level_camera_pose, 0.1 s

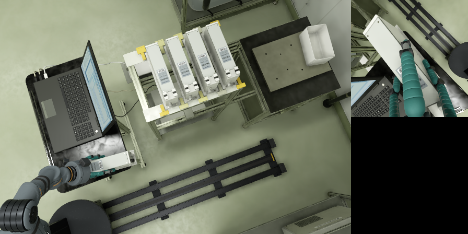R -328 1380 -5, 48 87 13, 27 -1 -96, 82. Base. Camera 1610, 0 99 17, 100 0 0
R418845249548587513527499404082 B500500500

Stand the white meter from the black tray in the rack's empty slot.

R418839249548586513527500404068
